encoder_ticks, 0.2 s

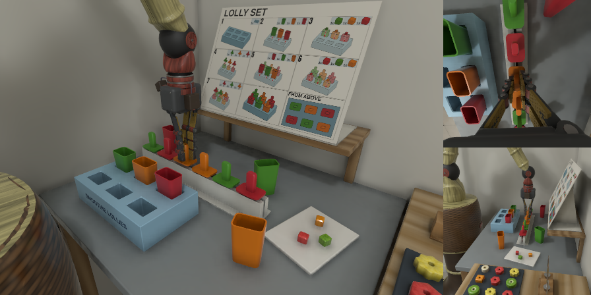R joints 0 12 40 96 -1 31 97, 538 3 89, 0 -1 -100, 99 -11 0, 12. Torso joints 244. Camera 74 -431 394, 75 51 -42, 57 -82 1
2043,2187,2503,3142,2040,2405,3153,12,244

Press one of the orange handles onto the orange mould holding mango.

2044,2153,2484,3155,2041,2443,3152,7,244
